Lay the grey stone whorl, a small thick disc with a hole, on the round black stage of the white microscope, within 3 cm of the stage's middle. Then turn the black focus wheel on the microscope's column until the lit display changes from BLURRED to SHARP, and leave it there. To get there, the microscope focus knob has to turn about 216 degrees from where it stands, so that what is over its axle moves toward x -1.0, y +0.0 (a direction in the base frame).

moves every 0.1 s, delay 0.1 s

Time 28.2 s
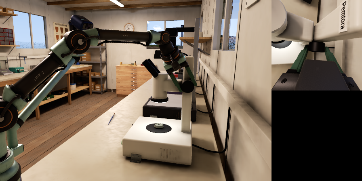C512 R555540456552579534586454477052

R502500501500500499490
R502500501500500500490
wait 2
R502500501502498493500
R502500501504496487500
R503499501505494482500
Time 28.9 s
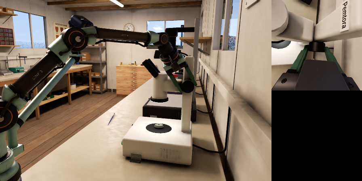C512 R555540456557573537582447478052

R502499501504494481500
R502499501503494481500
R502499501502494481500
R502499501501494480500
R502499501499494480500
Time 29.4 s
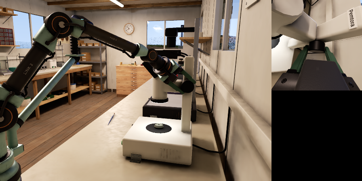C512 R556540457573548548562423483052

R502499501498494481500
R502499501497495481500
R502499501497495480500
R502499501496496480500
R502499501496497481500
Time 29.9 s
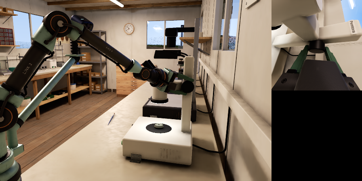C512 R556539457582523553532406491051

R502498501495497481500
R502498501495498480500
R502498501495499480500
R502498501494500480500
R502498501494500480500
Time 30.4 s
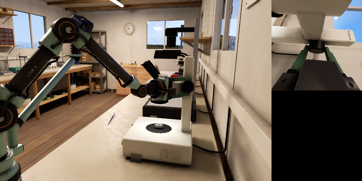C512 R556539457584499555498400500051

R502498501494501480500
R502498501495502481500
R502498501495503480500
R502497501496503480500
R502497501496504480500
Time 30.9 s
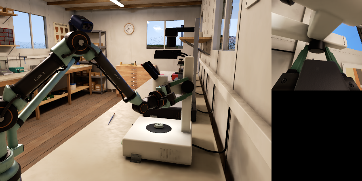C512 R556538457581473553464407509051

R502497501497505481500
R502497501497505481500
R502497501498506481500
R502497501499505483500
R502497501499505486500
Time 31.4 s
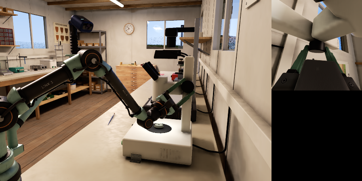C512 R556538457572449547437424516051

R502497501500503491500
R502497501500502495519
hold
R502498501499501499500
hold
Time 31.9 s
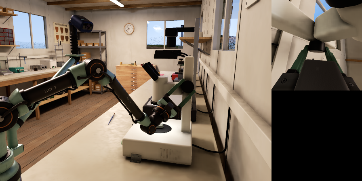C512 R555537457569443545431430518051

hold
hold
R502499499
hold
hold
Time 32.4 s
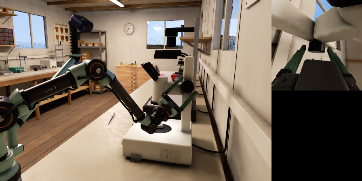C512 R556537457569443545431431519070

hold
R500500500500498506500
R501501500500496513500
R501501500500495517500
R500501500501495519500
R500501500502495520500
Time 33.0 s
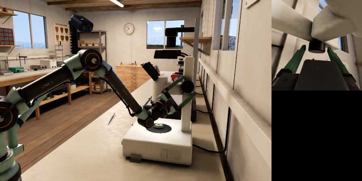C512 R556537457576459550446417514070

R500502500503495520500
R500502500503496519500
R500501500503497519500
R500501501504497519500
R500501500505498519500
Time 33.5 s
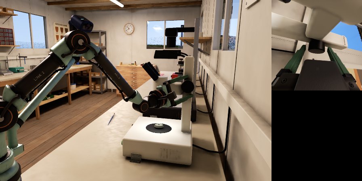C512 R556538457583484554478403506070

R500501500505499519500
R500501500505499520500
R500502500505500520500
R500502500505501519500
R500501500505502519500
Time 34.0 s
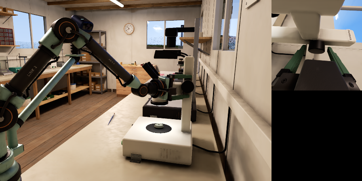C512 R556539457583509554513401496070

R500501500505502519500
R500500500504503519500
R500501500503504520500
R500501500503504520500
R499502499502505519500
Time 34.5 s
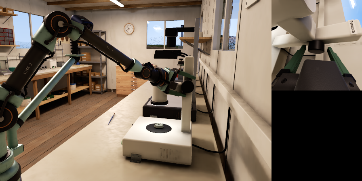C512 R556539457579534551546412488070

R499501499501505519500
R500501499501506519500
R500502500500506519500
R499502500499506519500
R499502500497506519500
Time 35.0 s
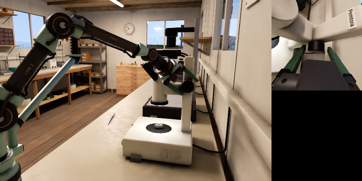C512 R556540457568559544571433481070

R499502499496506519500
R499502499496506517500
R499501499496505513460
R499501499497503508460
R499500500499501504460
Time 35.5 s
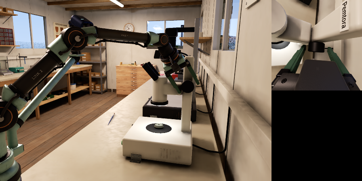C512 R556540456553578534585452477062

R500500500500500501460
R501499500500500500490
R501499500500500500490
R501499500500500500490
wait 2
R501499501502498493500
R502498501504496487500
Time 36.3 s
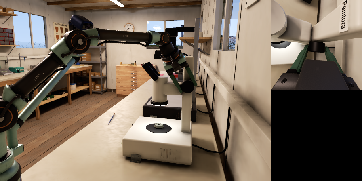C512 R556540457554577535584451478052

R502498501505494483500
R502498501505494481500
R502498501504494480500
R502498501503494481500
R501498501501494481500
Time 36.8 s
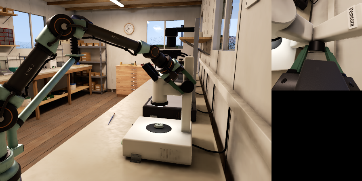C512 R556540457570554546567428483051

R501498501501494480500
R501498501500495480500
R501498501498495481500
R501498500498496481500
R501498501497496480500
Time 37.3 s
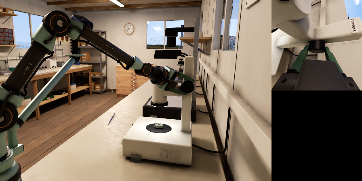C512 R556539457580529552539409490051

R501498501496497480500
R501498501495497480500
R501498501495498480500
R501498501495499480500
R501498501495500481500
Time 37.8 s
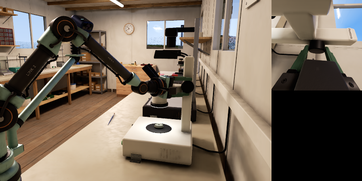C512 R556539457584503555505400498051

R501498501495500481500
R501498501495501481500
R501498501495502480500
R501498501495503480500
R501498501496503481500
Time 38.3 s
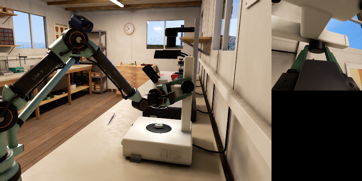C512 R556538457582478553470405507051

R501497501496504481500
R501497501496505480500
R501497501497505480500
R501497501498506481500
R502497501499506482500
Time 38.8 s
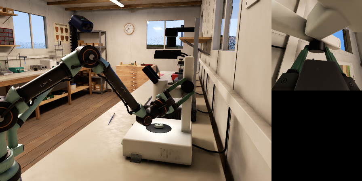C512 R556538457574453548441421515051

R502497501500505485500
R502498501500503491500
R502498501
R502498501499501499500
hold
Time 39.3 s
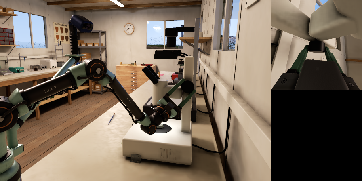C512 R556537457569443545430430518051

hold
R502498501499501500523
hold
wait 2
R501500497
R498500489499501501500
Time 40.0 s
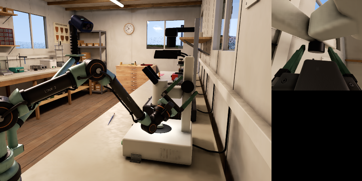C512 R556537457569443545430431519074

R495499479499502502500
R493498468498504504500
R491498462497505504500
R491497460497505504500
R492497461498505504500
